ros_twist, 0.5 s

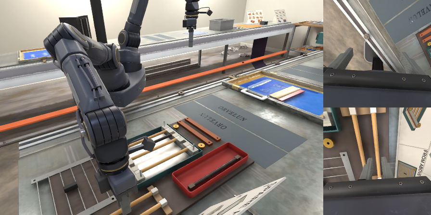R 292 -762 99, 7 -8 -99, 66 -74 10, 19. L 442 57 330, 0 0 -100, 0 -100 0, 110. Base. Camera 440 -1064 544, -13 87 -48, 99 13 -3

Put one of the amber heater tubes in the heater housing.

right_twist: {linear: {x: 0.002, y: -0.001, z: -0.030}, angular: {x: 0.00, y: 0.00, z: 0.00}}
right_gripper: {position: 0.019}
left_twist: {linear: {x: 0.000, y: 0.000, z: 0.000}, angular: {x: 0.00, y: 0.00, z: 0.00}}
left_gripper: {position: 0.110}
cmd_vel: {linear: {x: 0.000, y: 0.000}, angular: {z: 0.000}}
